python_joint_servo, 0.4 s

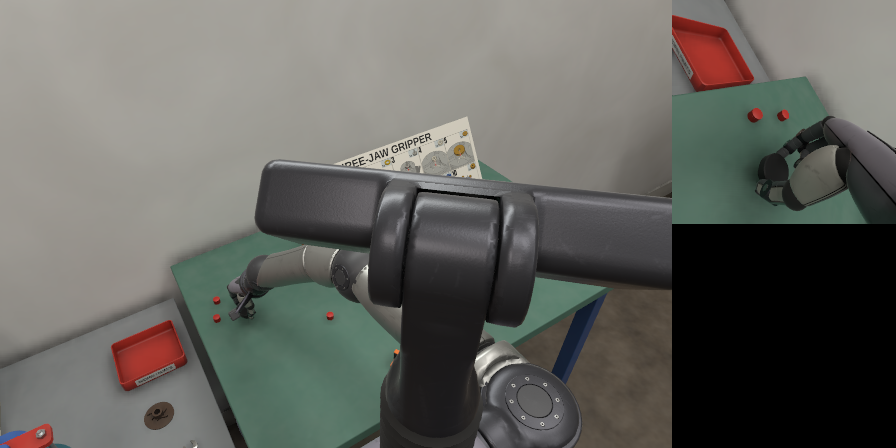R joints 97 -4 20 48 -40 -16 19, 674 -12 878, 0 0 -100, 96 27 0, 18, tips 13 18 105, 12 59 105, 5 37 57, -8 34 51. Torso joints 834. Base. Camera -73 125 1721, 68 -35 -64, -50 -87 -5
arm.servo_j([1.692, -0.065, 0.351, 0.834, -0.691, -0.282, 0.336])
arm.gripper.move(0.018)
arm.move_thumb(0.013, 0.018, 0.105)
arm.move_index(0.012, 0.059, 0.105)
arm.move_middle(0.005, 0.037, 0.057)
arm.move_ring(-0.008, 0.034, 0.051)
torso.move(0.834)
base.move(0.000, 0.000, 0.000)

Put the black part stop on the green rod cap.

arm.servo_j([1.759, -0.055, 0.353, 0.891, -0.683, -0.293, 0.340])
arm.gripper.move(0.003)
arm.move_thumb(0.013, 0.028, 0.103)
arm.move_index(0.014, 0.050, 0.103)
arm.move_middle(0.005, 0.037, 0.054)
arm.move_ring(-0.008, 0.034, 0.048)
